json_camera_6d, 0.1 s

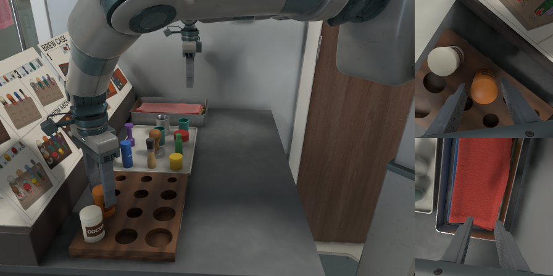R -68 -221 1364, -2 89 45, 3 -45 89, 39. L -246 130 806, -1 89 45, -69 -34 64, 60. Base. Camera 571, 1 -89 -46
{"right": {"position": [-0.068, -0.221, 1.364], "rotation": [-1.000, -0.026, 0.015, 0.025, -0.453, 0.891], "gripper": 0.039}, "left": {"position": [-0.246, 0.130, 0.806], "rotation": [-0.726, 0.304, -0.617, -0.688, -0.336, 0.643], "gripper": 0.060}, "base": [0.000, 0.000, 0.000]}

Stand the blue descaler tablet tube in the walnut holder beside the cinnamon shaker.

{"right": {"position": [-0.068, -0.221, 1.364], "rotation": [-1.000, -0.027, 0.015, 0.025, -0.453, 0.891], "gripper": 0.039}, "left": {"position": [-0.245, 0.088, 0.800], "rotation": [-0.726, 0.302, -0.618, -0.688, -0.343, 0.640], "gripper": 0.060}, "base": [0.000, 0.000, 0.000]}
